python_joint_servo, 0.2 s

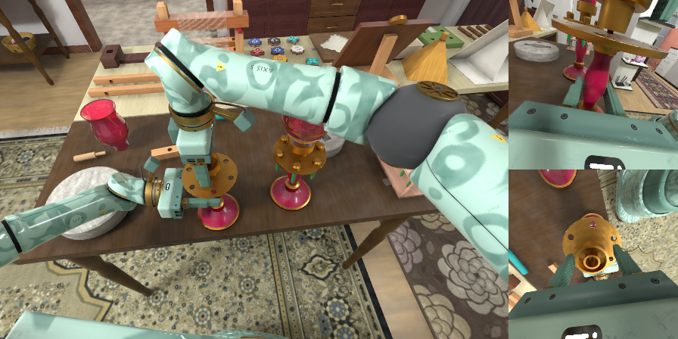R joints 88 -13 -86 69 -137 114 126, 424 139 210, -1 0 -100, -99 -14 1, 70. L joints 30 49 -57 86 -42 57 -131, 427 136 97, 16 -98 -11, -99 -16 0, 38. Torso joints 346. Base. Camera 136 9 599, 59 7 -80, 12 -99 0
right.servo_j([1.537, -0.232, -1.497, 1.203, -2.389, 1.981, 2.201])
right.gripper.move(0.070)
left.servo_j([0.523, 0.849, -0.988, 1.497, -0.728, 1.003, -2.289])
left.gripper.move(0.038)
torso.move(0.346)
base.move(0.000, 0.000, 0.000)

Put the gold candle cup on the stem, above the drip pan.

right.servo_j([1.587, -0.233, -1.558, 1.202, -2.284, 1.914, 1.756])
left.servo_j([0.522, 0.849, -0.988, 1.497, -0.727, 1.002, -2.289])
left.gripper.move(0.028)
